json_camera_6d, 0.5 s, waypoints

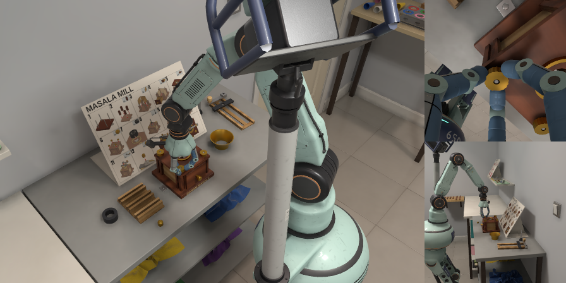R -101 85 1267, -2 73 69, 41 -62 67, 19, tips 0 -18 147, 20 4 147, -11 10 145. Base. Camera 1049, 2 -73 -68
{"arm": {"position": [-0.101, 0.085, 1.267], "rotation": [-0.912, -0.292, 0.288, 0.409, -0.622, 0.667], "gripper": 0.019, "thumb": [0.000, -0.018, 0.147], "index": [0.020, 0.004, 0.147], "middle": [-0.011, 0.010, 0.145]}, "base": [0.000, 0.000, 0.000]}

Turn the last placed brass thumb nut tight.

{"arm": {"position": [-0.101, 0.085, 1.268], "rotation": [-0.781, -0.437, 0.446, 0.625, -0.530, 0.574], "gripper": 0.005, "thumb": [0.001, -0.002, 0.139], "index": [-0.008, 0.005, 0.134], "middle": [-0.001, -0.007, 0.136]}, "base": [0.000, 0.000, 0.000]}
